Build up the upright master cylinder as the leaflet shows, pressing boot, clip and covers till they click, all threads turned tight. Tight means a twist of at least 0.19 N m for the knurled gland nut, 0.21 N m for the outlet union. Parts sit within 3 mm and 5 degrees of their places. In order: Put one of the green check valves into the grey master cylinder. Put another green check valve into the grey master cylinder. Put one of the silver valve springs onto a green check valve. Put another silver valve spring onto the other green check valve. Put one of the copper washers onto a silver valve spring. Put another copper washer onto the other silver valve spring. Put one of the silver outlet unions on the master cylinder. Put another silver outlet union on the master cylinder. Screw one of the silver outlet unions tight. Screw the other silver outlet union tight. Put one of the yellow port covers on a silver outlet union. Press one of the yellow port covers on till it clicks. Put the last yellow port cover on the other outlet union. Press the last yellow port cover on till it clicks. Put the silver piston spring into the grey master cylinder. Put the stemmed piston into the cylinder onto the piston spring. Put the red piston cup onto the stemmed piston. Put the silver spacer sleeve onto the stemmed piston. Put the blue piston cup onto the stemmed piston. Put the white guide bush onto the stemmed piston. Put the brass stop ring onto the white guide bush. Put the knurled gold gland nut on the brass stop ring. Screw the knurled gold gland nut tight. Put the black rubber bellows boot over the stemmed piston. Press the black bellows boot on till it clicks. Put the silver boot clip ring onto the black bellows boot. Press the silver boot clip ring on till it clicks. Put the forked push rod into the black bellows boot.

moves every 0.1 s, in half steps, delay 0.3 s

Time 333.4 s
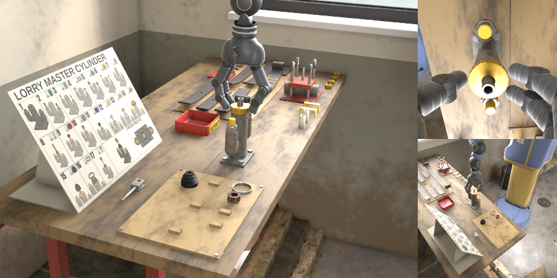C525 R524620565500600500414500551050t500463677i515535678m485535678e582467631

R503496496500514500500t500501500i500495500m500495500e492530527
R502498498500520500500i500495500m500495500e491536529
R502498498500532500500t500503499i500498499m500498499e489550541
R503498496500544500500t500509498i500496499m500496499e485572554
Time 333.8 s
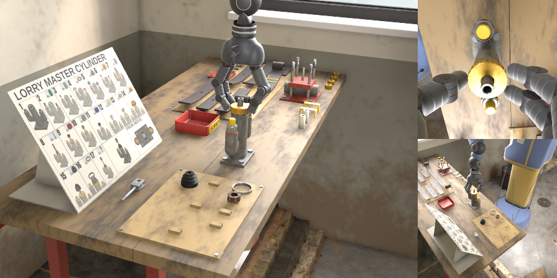C525 R524620565500600500415500553044t500465677i515532678m485532678e582468632

R503498496500568500500t500513497i500494498m500493498e484574550
R502498498502588502500t500513497i500492498m500491498
R502498498502598502500i500491498m500490498
R503498496502600502500t500513497
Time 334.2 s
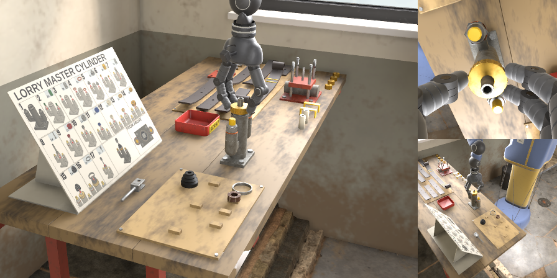C525 R524620565500600500430500571042t500466677i515531678m485531678e580478641

R502498498500600500500
R500498498500600500500e494526511
R500498498500602502500
R502498498502600502500
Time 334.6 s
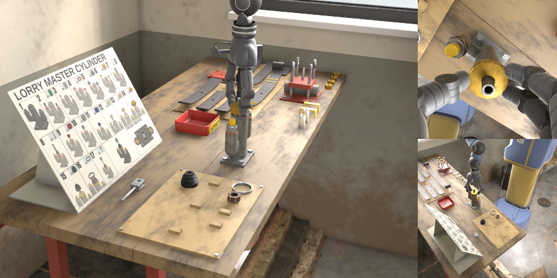C525 R523620565500600500491500600040t500467677i515530678m485530678e579487646

R502498498502600502500e494526511
R502500498502600502500
R502498498500598502500e497512504
R502498498500592500500e498508502
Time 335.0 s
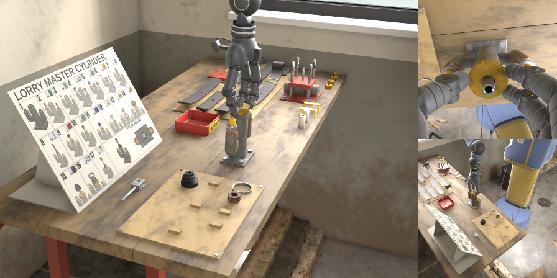C525 R523620565500600500561500580040t500467677i515530678m485530678e578492649

R502498498500590500500
R502498498502594502500e496522510
R502498500502598502500
R502498500500600502500e497522508
